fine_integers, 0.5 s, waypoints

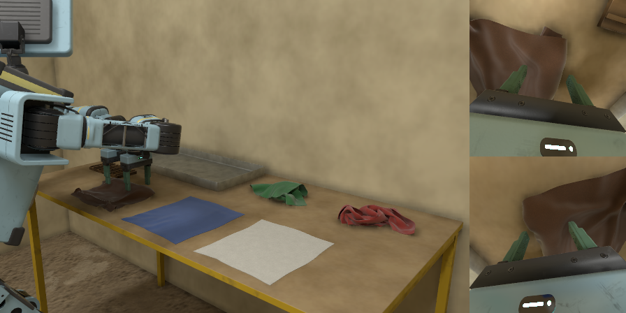R 485 -64 839, 0 0 -100, -100 0 0, 79. L 480 55 839, -1 0 -100, 100 1 -1, 79. Base. Camera -471 -1357 1366, 73 63 -26, 65 -76 1
48452,-6442,83945,-22228,22177,-68,7933,48039,5489,83936,-22145,-22277,105,7884,0,0,0

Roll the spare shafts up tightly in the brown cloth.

48467,-6466,81929,-22240,22124,-38,7340,48126,5541,81981,-22184,-22220,74,7284,-33,25,1
